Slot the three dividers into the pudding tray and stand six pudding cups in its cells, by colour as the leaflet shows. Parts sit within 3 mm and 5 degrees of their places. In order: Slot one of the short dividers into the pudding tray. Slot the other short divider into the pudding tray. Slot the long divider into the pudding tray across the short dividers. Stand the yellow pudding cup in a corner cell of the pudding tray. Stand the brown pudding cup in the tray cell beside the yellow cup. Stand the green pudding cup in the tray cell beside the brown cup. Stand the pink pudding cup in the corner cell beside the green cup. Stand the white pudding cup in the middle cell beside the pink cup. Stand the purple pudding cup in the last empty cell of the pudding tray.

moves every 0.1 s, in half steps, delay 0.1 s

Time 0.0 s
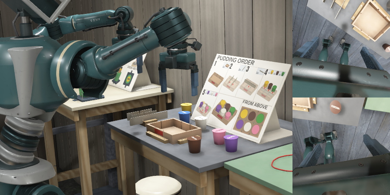C513 R526588628500600499577500436110e519528554 L483581713500600500577500436110e411538728

hold
R500496500 L500496500
R500486500e500486500 L500486500e500486500
R500472500e500472500 L500472500e500472500
R500460500e500462500 L500460500e500460500
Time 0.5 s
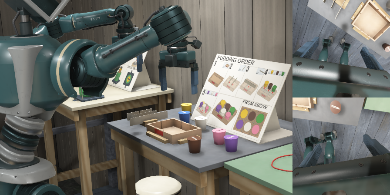C513 R526585628500600499577500436110e519527554 L483579713500600500577500436110e411537728

R500452500e498456500 L500452500e500456498
R500452500e498456500 L500450500e500456498
R500458500e500460500 L500456500e500460500
R500460500e500460500 L500460500e500460500
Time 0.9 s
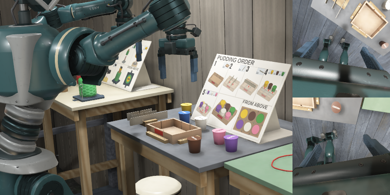C513 R526575628500600499577500436110e518518554 L483569713500600500577500436110e411527728

R500460500e500460500 L500462500e500460500
R500460500e500460500 L500462500e500460500
R500460500e500460500 L500460500e500460500
R500462500e500460500 L500462500e500462500
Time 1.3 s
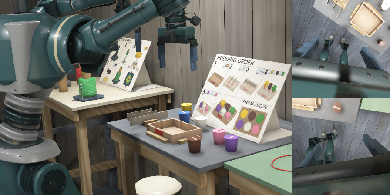C513 R526567628500600499577500436110e518509554 L483560713500600500577500436110e411519728

R500462500e500462500 L500462500e500462500
R500464500e500462500 L500464500e500462500
R500464500e500462500 L500462500e500462500
R500464500e500462500 L500464500e500464500
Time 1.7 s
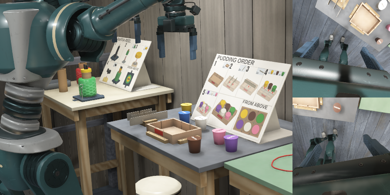C513 R526558628500600499577500436110e518501554 L483552713500600500577500436110e411510728

R500468500e502466500 L500470500e500466502
R500480500e504472500 L500480500e500472502
hold
R500500500
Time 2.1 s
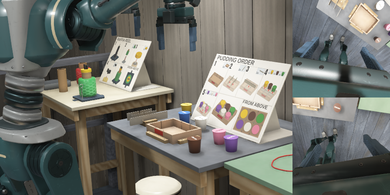C513 R526553628500600499577500436110e519493554 L483546713500600500577500436110e411503728

hold
hold
hold
B501500499
B505499492
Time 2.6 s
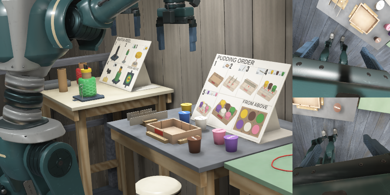C513 R526553628500600499577500436110e519493554 L483546713500600500577500436110e411503728

B511498479
B518497466
B525496455
B531494445
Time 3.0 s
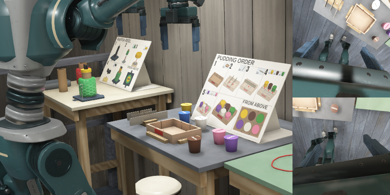C513 R530553624500600500573500432110e518493550 L491546711500600500573500432110e420503731

B536493436
B539492430
B541491426
B542491424
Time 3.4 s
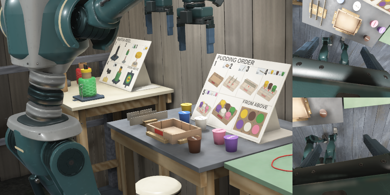C513 R541553610500600500559500419110e516493540 L520546703500600500559500419110e453503735

B541491424
B540492427
B537492433
B533493440
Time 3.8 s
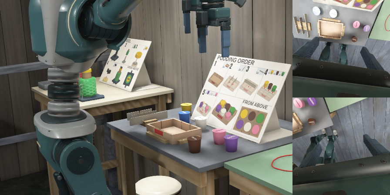C513 R551553591500600500539500408110e510493527 L551546686500600500539500408110e494503732

B528495449
B522496459
B515497471
B508499484
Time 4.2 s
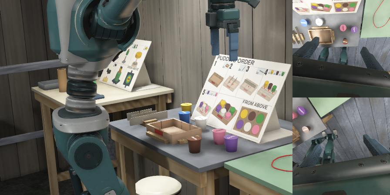C513 R555553576499600500524500403110e505493520 L570547670500600500524500403110e521503725

hold
hold
hold
hold
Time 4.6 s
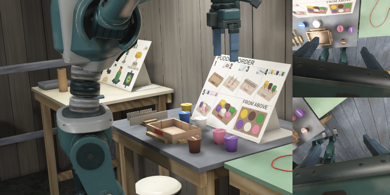C513 R555553573500600500521500402110e504493519 L573546667500600500522500402110e525503723

hold
L487510513500498500460
L471522531500498500460
L455534549500496500460
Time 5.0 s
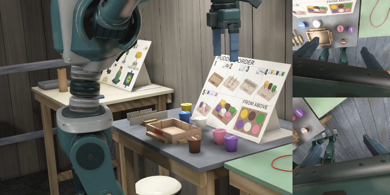C513 R555553573500600500521500402110e504493519 L572547668500600500522500402107e525503725

L442542561500494500460
L435546568500494500460
L435548570500494502460
L433548570500494502460
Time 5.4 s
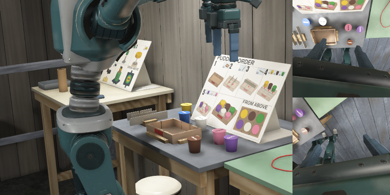C513 R555553573499600500521500402110e504493519 L560556680501600500526500403071e517507741

L433548570500494502462
L433548570500492500500
L433548570500492500500e425522565
L433548570500494502500e420520559
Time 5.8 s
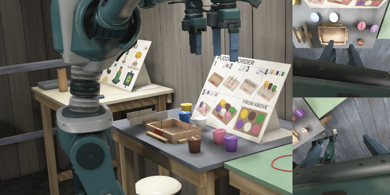C513 R555553573499600500521500402110e504493519 L546566695501600500530500405035e504514757

L435548570500494502500e415524554
L435548570500494502500e407526550
L433548570500494500500
L433548570500494500500
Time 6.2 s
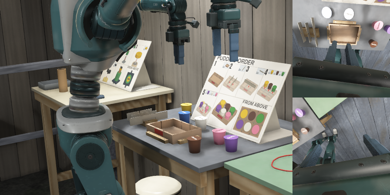C513 R555553573499600500521500402110e504493519 L531577710500600500535500406024e485519769

L435548570500494502500
L435548570502494502500
L433550572502492500500
L433548570500492500500
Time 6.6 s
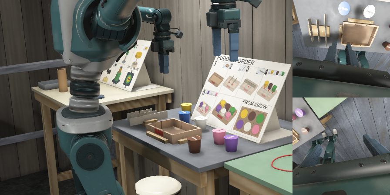C513 R555553573500600500521500402110e503493519 L517588725500600500539500408024e461524775

L433548570500494500500
L435550570500494500500
L435552570502494502500
L439558565502494502500
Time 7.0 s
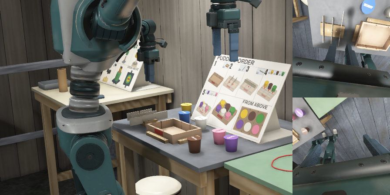C513 R555553573500600500521500402110e504493519 L502599740500600499544499410024e437526773

L446568556500494500500
L462580540500494500500
L475584527500494500500
L487570513500496500500
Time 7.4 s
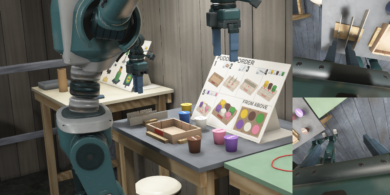C513 R555553573500600500521500402110e504493519 L491614752500600500548500412024e427524770

L494546505
L500522498
hold
hold
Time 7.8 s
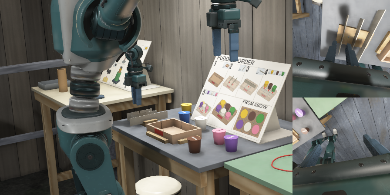C513 R555553573500600500521500402110e504493519 L489625754500600500550500413024e432525771

L500500500
L500502500
L504512502
L508524501
L508536501
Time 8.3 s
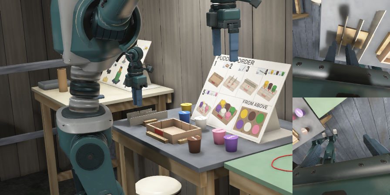C513 R555553573500600500521500402110e504493519 L490626754500600500550500413024e433525772

L508542501
L504536502502498500500
L500526500502498500476
L500514500500500500500
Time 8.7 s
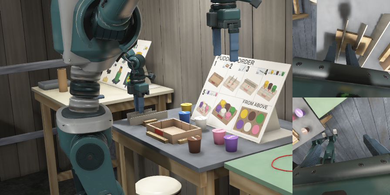C513 R555553573500600500521500402110e504493519 L491634754500600501550501414024e440528773

L500506500
L500502500
hold
hold
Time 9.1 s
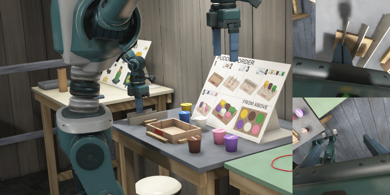C513 R555553573500600500521500402110e504493519 L491636754500600500550501414002e442528774

L500498500
L500482500
L502464498
L508446485
L519440470
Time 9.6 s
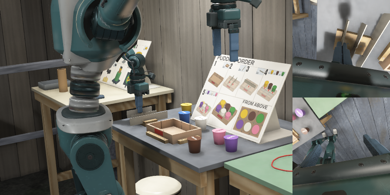C513 R555553573500600500521500402110e504493519 L491632754500600500550500414001e439527773

L534460444
L546486421
L550498410e598522511
L552500408e605520507
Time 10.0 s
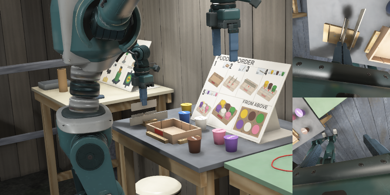C513 R555553573500600500521500402110e504493519 L498623743500600500550501414001e443528774

L552500408e612520498
L550502408
L550502410
L550502410
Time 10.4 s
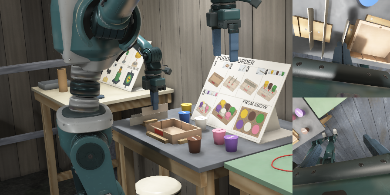C513 R555553573500600500521500402110e504493519 L509623723500600501550501414001e468533773

L550500408
L550500408
L549504414
L544510425e575522448
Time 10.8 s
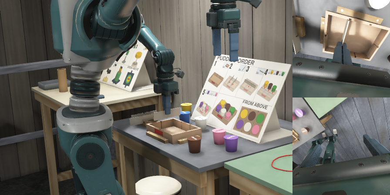C513 R555553573500600500521500402110e504493519 L520624703499600501550501414001e491540765

L530516444e554516458
L519520468498500498500
L507514487
L502504496
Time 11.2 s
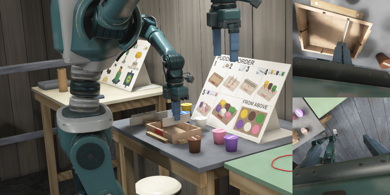C513 R555553573500600500521500402110e504493519 L527627691500600500550501414001e503544755

hold
hold
hold
L500504502
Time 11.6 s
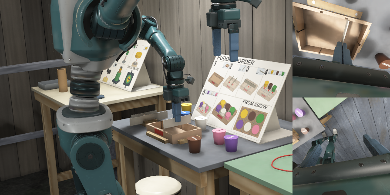C513 R555553573500600500521500402110e504493519 L528628690500600500550500414001e503544755

L500510502
L498512500
L498510500
L500510500
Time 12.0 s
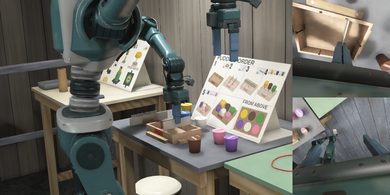C513 R555553573500600500521500402110e504493519 L527629690500600500550500414001e503545755

L500512500
L500512500
L500510500
L500510500
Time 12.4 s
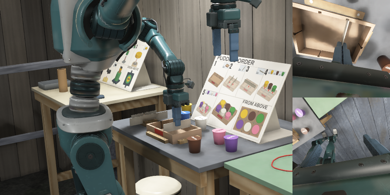C513 R555553573500600500521500402110e504493519 L527632691500600500550500414001e503546754

L500510500
L500510500
L500510500
L500512500
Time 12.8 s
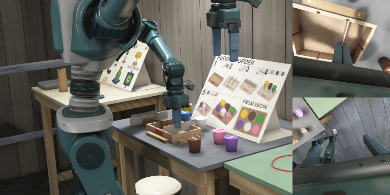C513 R555553573500600500521500402110e504493519 L527634691500600500550500414001e503548754

L500512500
L500510500
L500510500
L500510500
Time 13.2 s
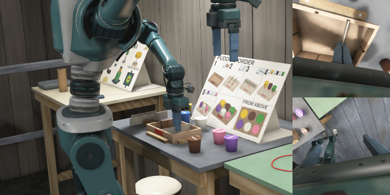C513 R555553573500600500521500402110e504493519 L527636691500600500550500414001e503549753

L500510500
L500506500
hold
hold
L500502500500500500513
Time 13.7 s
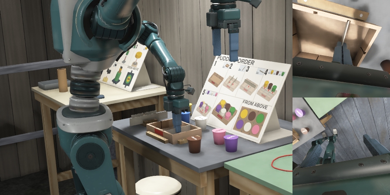C513 R555553573500600500521500402110e504493519 L527638691500600500550500414001e503550753

L500500500
hold
L500496500
L500482500
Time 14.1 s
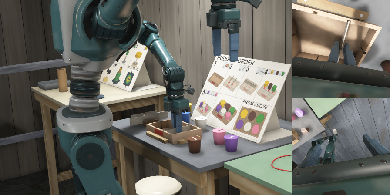C513 R555553573500600500521500402110e504493519 L527638691500600500550500414014e503550753

L500464502500500500510
L495444511
L485434526
L469450552
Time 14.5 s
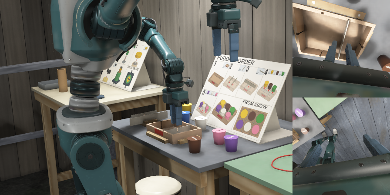C513 R555553573500600500521500402110e504493519 L527629692500600500550500414024e502546755

L454474577
L448492590
L444498593
L444500593
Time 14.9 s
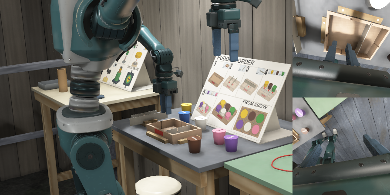C513 R555553573500600500521500402110e504493519 L517623709500600500550500414024e486539767

L446502591
L446502592
L446500592
L447502588
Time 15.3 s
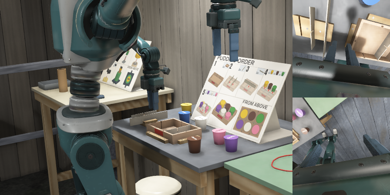C513 R555553573500600500521500402110e504493519 L505623729500600500550499414024e461533774

L452504580
L464506560
L478508541
L490506519
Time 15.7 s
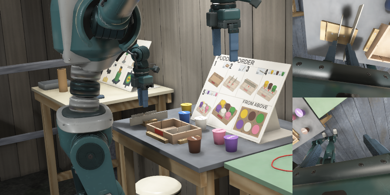C513 R555553573500600500521500402110e504493519 L495624744500600499550499413024e442527774

hold
hold
hold
L504514502
L506528503
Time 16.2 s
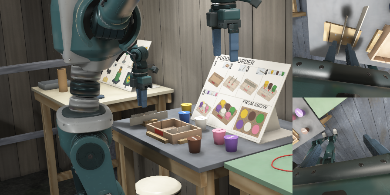C513 R555553573500600500521500402110e504493519 L494625745500600500550500414024e440527773

L506536501
L504540502
L502534502502500500500
L500524500502500500476
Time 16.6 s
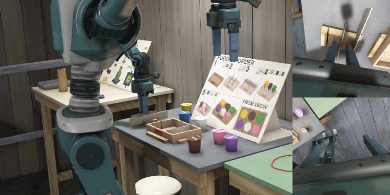C513 R555553573500600500521500402110e504493519 L496632746500600500550500414024e446529774

L500514500500500500500
L500508500
hold
hold
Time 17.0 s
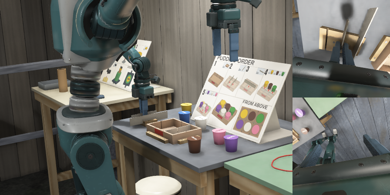C513 R555553573500600500521500402110e504493519 L496636746500600500550500414004e449531774

hold
L500496500
L500482500
L502466500
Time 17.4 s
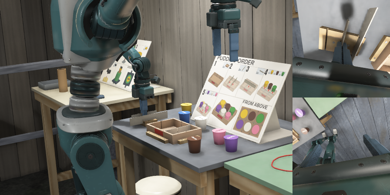C513 R555553573500600500521500402110e504493519 L496636746500600500550500414001e449531774

L507448489
L515440472
L530458446
L544484423e579516505
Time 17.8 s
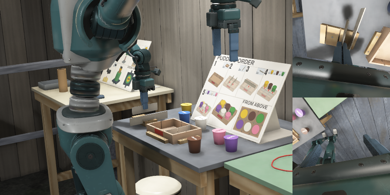C513 R555553573500600500521500402110e504493519 L497625743500600500550500414001e444528774

L551498412e607520500
L551500412e612522492
L546502410e611524482
L549502412
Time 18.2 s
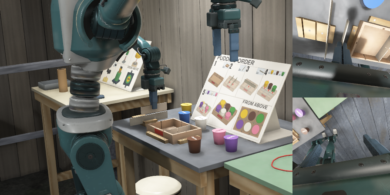C513 R555553573500600500521500402110e504493519 L508623725500600500550501414001e465532774

L547506416
L542512423
L528518447
L517518468
